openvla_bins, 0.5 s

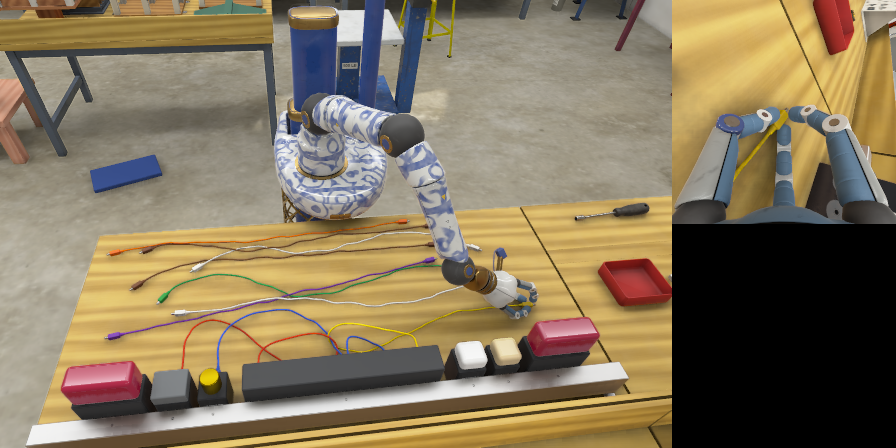R 481 196 1141, 81 37 45, 35 31 -88, 14, tips 0 -14 147, 13 7 147, -14 8 146. Base. Camera 962, 2 -70 -72

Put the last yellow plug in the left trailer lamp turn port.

128 132 133 128 128 128 0 128 130 126 124 126 125 131 126 125 128 128 128
